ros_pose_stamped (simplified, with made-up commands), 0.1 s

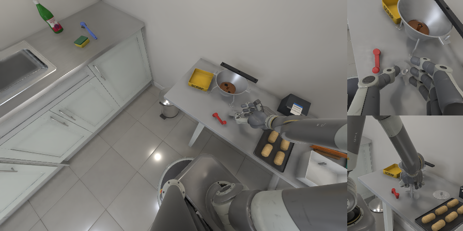R 476 175 948, 30 56 -77, 95 -26 18, 25, tips 0 -25 176, 30 22 178, 0 23 178, -30 22 178. Camera -18 202 1576, 29 32 -90, 74 -67 0
pose: {position: {x: 0.4759, y: 0.1750, z: 0.9480}, orientation: {x: -0.728, y: -0.596, z: -0.312, w: 0.132}}
gripper: {position: 0.0248}
thumb: {thumb_x: 0.0000, thumb_y: -0.0249, thumb_z: 0.1760}
index: {index_x: 0.0303, index_y: 0.0219, index_z: 0.1780}
middle: {middle_x: 0.0000, middle_y: 0.0232, middle_z: 0.1784}
ring: {ring_x: -0.0303, ring_y: 0.0222, ring_z: 0.1781}

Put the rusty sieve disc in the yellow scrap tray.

pose: {position: {x: 0.4784, y: 0.1805, z: 0.9828}, orientation: {x: -0.744, y: -0.584, z: -0.296, w: 0.132}}
gripper: {position: 0.0246}
thumb: {thumb_x: 0.0000, thumb_y: -0.0255, thumb_z: 0.1753}
index: {index_x: 0.0303, index_y: 0.0217, index_z: 0.1776}
middle: {middle_x: 0.0000, middle_y: 0.0235, middle_z: 0.1784}
ring: {ring_x: -0.0303, ring_y: 0.0229, ring_z: 0.1782}
